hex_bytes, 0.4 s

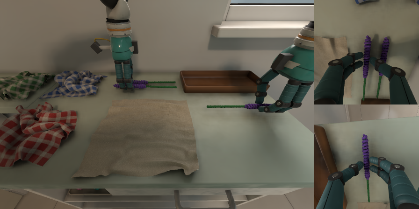R 293 214 242, 0 100 2, -1 2 -100, 13, tips 0 -16 145, 12 15 146, -12 15 146. L -96 217 348, -1 100 0, 1 0 100, 14, tips 0 15 145, 12 -15 146, -12 -16 146. Base. Head 0 42. Camera 1049, 0 67 74, 100 0 0

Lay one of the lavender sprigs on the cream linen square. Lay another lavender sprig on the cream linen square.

6B78B777E800800800FFF80080080080080080080080080080671A72A800800800EB2800800800800800800800800800800800800800800
